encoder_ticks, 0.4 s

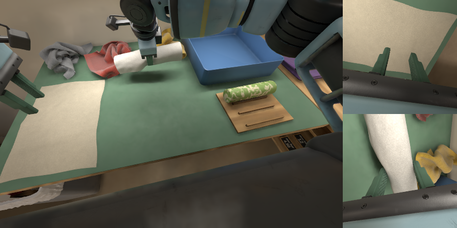R joints 135 12 -97 78 76 -78 -20, 658 -24 103, 45 0 -89, 89 -2 45, 52. L joints 133 56 -82 112 100 -103 -33, 475 278 136, 1 1 -100, -100 1 -1, 40. Torso joints 301. Base. Head -12 58. Camera 214 -14 387, 52 -11 -85, -21 -98 0
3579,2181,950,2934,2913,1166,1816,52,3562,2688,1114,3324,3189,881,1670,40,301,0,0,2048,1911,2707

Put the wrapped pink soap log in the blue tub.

3613,2289,961,3006,2939,1151,1773,48,3559,2689,1113,3325,3187,883,1670,40,303,0,0,2048,1911,2706
